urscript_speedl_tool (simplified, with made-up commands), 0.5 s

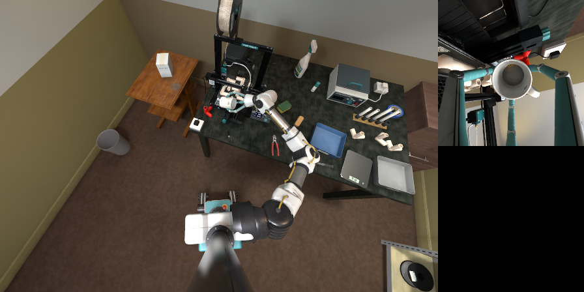R 73 891 663, -69 63 36, -72 -56 -42, 72, tips 0 -40 198, 38 22 200, -37 23 199. Base. Camera 1786, 0 93 36, 100 0 0

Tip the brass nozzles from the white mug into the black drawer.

speedl(in_tool([0.018, -0.019, -0.006, -0.34, -0.42, 0.03]), a=5)
rq_move(171)
set_thumb([0.000, 0.000, 0.000])
set_index([0.000, 0.000, 0.000])
set_middle([0.000, 0.000, 0.000])
set_base([0.000, 0.000, 0.000])
